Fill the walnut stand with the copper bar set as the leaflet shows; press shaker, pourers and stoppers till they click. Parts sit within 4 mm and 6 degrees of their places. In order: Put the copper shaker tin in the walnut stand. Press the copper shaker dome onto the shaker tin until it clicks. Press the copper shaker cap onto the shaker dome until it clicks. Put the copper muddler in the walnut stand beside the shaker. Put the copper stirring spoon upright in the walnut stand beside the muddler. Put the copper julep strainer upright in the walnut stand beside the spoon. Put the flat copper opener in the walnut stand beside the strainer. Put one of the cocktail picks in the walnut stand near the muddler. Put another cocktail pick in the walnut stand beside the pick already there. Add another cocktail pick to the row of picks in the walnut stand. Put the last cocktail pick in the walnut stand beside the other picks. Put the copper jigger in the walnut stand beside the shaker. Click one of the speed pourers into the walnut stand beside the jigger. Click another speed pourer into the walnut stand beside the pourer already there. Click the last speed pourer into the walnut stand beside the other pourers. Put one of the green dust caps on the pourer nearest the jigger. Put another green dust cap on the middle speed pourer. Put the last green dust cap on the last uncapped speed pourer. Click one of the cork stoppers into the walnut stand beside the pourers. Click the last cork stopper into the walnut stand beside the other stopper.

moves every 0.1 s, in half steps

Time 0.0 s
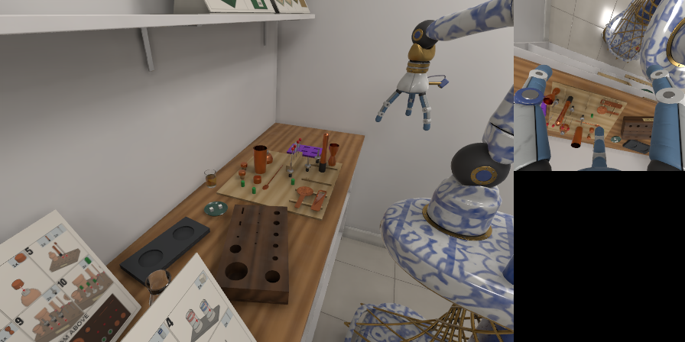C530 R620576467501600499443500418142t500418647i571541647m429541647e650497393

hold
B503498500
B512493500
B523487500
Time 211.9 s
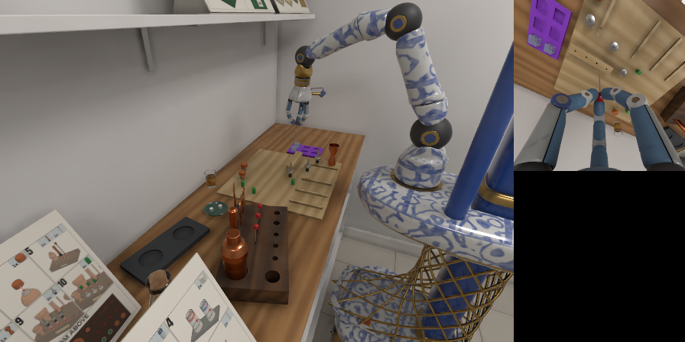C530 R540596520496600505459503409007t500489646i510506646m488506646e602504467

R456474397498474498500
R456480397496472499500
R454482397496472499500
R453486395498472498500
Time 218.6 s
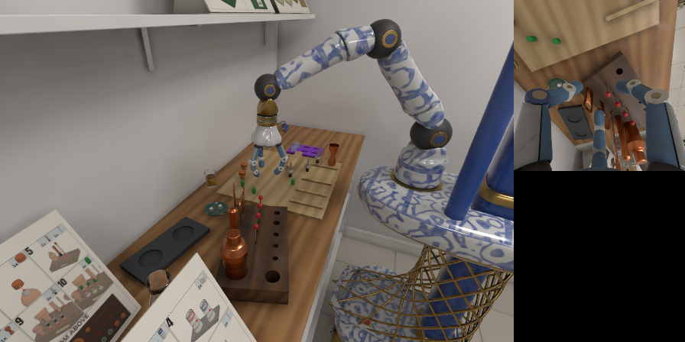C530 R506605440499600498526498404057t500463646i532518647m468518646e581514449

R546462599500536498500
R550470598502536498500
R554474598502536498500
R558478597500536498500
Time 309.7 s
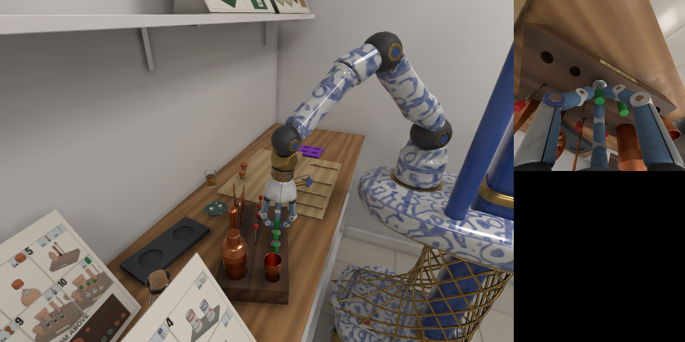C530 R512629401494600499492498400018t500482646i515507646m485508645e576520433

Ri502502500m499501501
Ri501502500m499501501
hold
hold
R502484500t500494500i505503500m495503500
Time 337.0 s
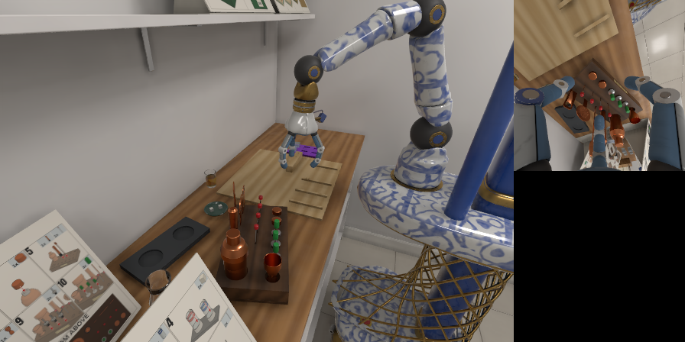C530 R528593429494600497518498402083t500450647i543525647m457525647e606500449

R508486501
hold
hold
hold
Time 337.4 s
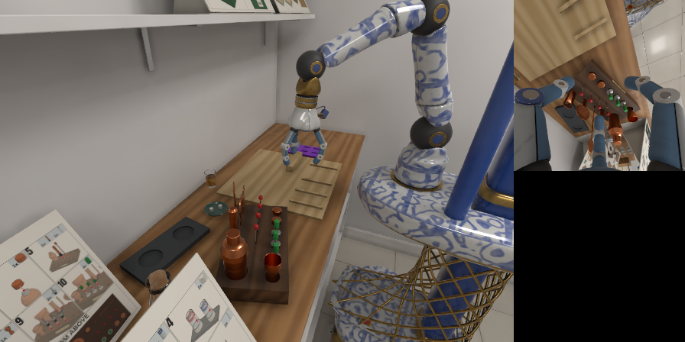C530 R529591429495600497518498402083t500450647i543525647m457525647e607500448

hold
hold
hold
hold
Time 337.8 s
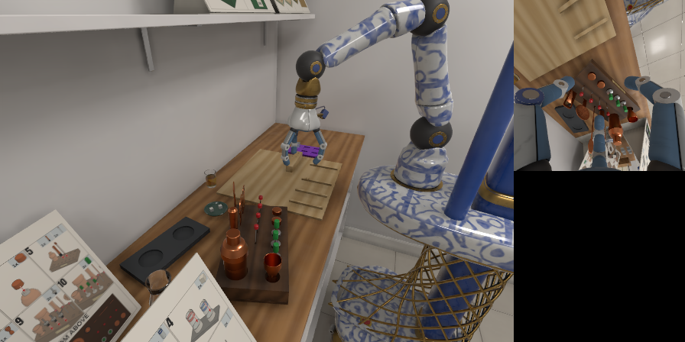C530 R529591429495600497518498402083t500450647i543525647m457525647e607500448

hold
hold
hold
hold
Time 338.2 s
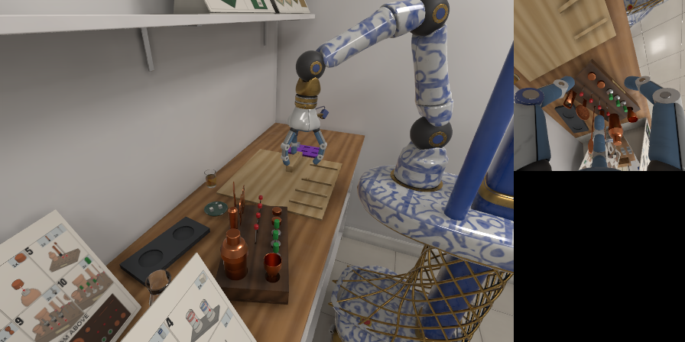C530 R529591429495600497518498402083t500450647i543525647m457525647e607500449

done
